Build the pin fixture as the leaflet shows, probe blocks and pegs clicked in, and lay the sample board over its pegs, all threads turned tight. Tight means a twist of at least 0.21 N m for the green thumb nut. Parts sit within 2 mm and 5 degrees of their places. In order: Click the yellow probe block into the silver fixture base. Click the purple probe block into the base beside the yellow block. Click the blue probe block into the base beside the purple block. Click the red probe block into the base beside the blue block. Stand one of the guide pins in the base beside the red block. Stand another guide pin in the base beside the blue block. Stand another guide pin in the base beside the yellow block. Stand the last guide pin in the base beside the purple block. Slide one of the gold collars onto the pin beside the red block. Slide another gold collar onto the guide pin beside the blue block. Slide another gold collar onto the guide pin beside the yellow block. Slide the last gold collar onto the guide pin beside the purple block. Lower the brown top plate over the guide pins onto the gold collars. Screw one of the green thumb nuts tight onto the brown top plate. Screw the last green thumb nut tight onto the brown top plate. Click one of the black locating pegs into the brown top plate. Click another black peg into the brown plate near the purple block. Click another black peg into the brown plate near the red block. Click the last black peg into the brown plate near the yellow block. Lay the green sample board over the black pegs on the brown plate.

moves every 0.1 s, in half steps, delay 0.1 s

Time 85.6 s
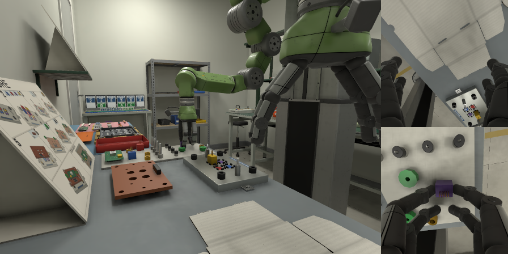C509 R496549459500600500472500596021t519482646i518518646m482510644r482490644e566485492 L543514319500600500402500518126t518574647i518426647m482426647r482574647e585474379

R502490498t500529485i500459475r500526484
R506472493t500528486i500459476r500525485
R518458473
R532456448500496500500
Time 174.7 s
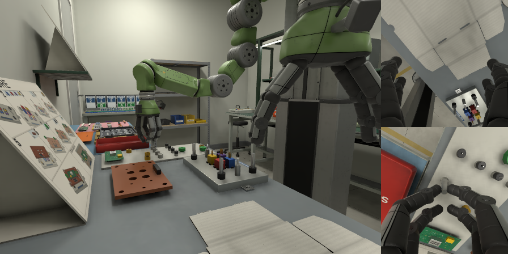C509 R459543449500600500580500440007t519488647i518512647m482511646r482490646e530493477 L543514319500600500402500518126t518574647i518426647m482426647r482574647e585474380

Rt500515492i500479489m500482490r500519490
Rt500515492i500479489m500484491
R502492500t500516493i500478489m500484492r500516492
R502478500t500515493
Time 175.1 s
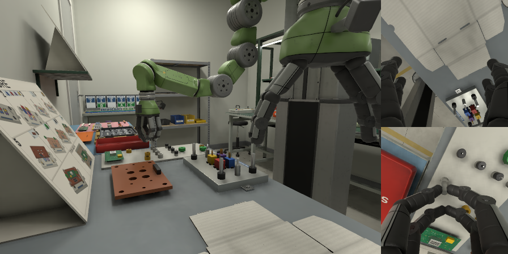C509 R459543449500600500580500440004t519491646i518511646m482506643r482495643e530493477 L543514319500600500402500518126t518574647i518426647m482426647r482574647e585474380

R506464499t500510496i500485493m500491496r500509496
R517458496t500506497i500490496m500496499r500503499
R536464486500494500500t500507497i500489496m500495498r500505498
R555470473500486500500t500509496i500487495m500492497r500507497
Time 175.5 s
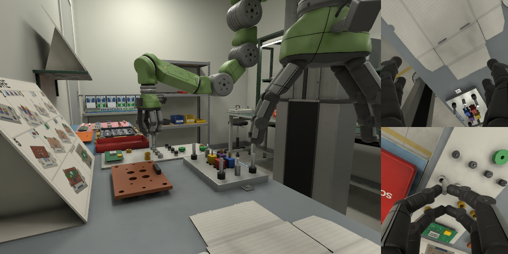C509 R462536448500600500581500441005t519490646i518511646m482507644r482495644e532492477 L543514319500600500402500518126t518574647i518426647m482426647r482574647e585474380

R576478464500480500500t500511495i500484493m500490495r500510495
R592484455500476500500t500513494i500482491m500488494r500512494
R603490451500474498500t500514493i500480490m500486493r500514493
R608492450500474498500t500516493i500478489m500484492r500516492
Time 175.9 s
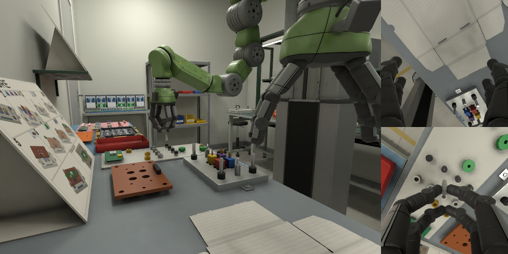C509 R477532440499600500588501453004t519490646i518511646m482507644r482495644e540492478 L543514319500600500402500518126t518574647i518426647m482426647r482574647e585474380

R608492450500476498500e550492515 Le498502500
R608492448500476498500t500515493
R606490448500476498500r500515492
R608492450498474498500t500513493i500480490m500486493r500513493
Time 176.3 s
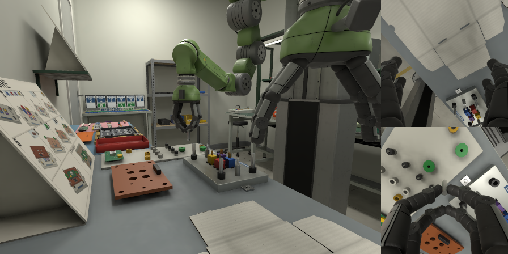C509 R499531430499600501595501469004t519491646i518511646m482506644r482496644e551491481 L543514319500600500402500518126t518574647i518426647m482426647r482574647e585474379

R601494453498474498500t500513494i500481491m500487494r500512494
R591498461498474498500t500512494i500482492m500488494r500511494
R573508467498480498500r500512494
R555520475
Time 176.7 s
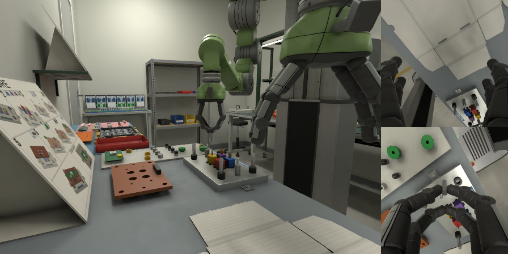C509 R519530420499600500599501487004t519491646i518511646m482507644r482496644e555491483 L543514319500600500402500518126t518574647i518426647m482426647r482574647e585474379

R534530485
R515530495
R504522501t500510495i500484493m500490496r500509496
Rt500506497i500490496m500496498r500503498
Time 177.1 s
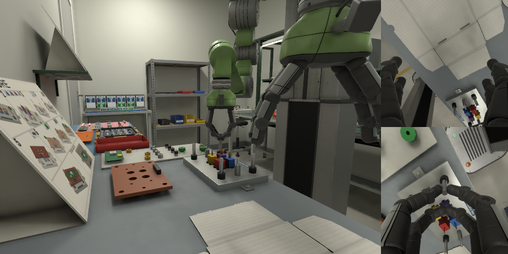C509 R524536417500600500599500489004t519490646i518511646m482507644r482496644e556495484 L543514319500600500402500518126t518574647i518426647m482426647r482574647e585474379

Rt500505498i500492497m500498499r500502499
Rt500506498m500497499
Rt500507497i500491496m500496498r500504498
Rt500508497m500495498
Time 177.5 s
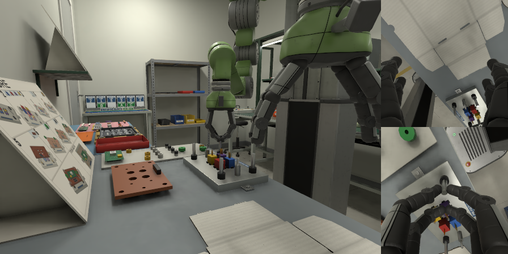C509 R524536417500600500599500489005t519490647i518511646m482507645r482495644e556495484 L543514319500600500402500518126t518574647i518426647m482426647r482574647e585474379

hold
hold
R500500500
R500502500
R500508500
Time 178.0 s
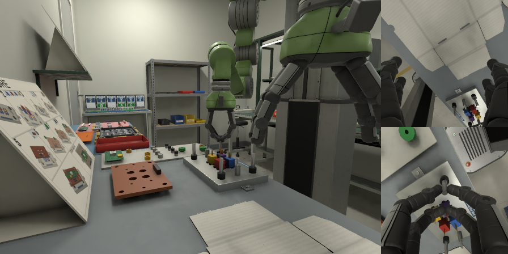C509 R524536417500600500599500489005t519490646i518512646m482507644r482495644e556495484 L543514319500600500402500518126t518574647i518426647m482426647r482574647e585474379

R502514502
hold
Rt500506498m500497499r500503499
R500498500
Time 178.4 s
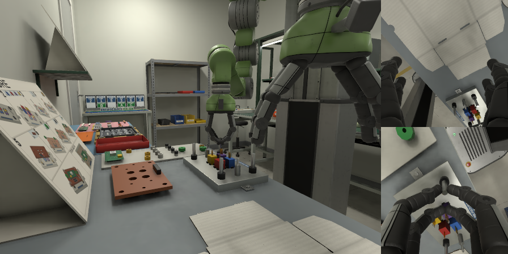C509 R524538417500600500599500489005t519490646i518512646m482507644r482495644e556495485 L543514319500600500402500518126t518574647i518426647m482426647r482574647e585474379

hold
R502500502t500506497i500492497e499512496
R502508502t500505497m500498499r500502499e498514498
R502516502i500493497
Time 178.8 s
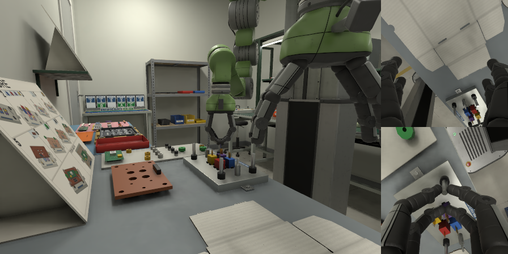C509 R524538417500600500599500489005t519490647i518511646m482507645r482494644e556496484 L543514319500600500402500518126t518574647i518426647m482426647r482574647e585474379

R502512502
Rt500507497i500491496m500495498r500504498
Ri500490496r500505498
hold
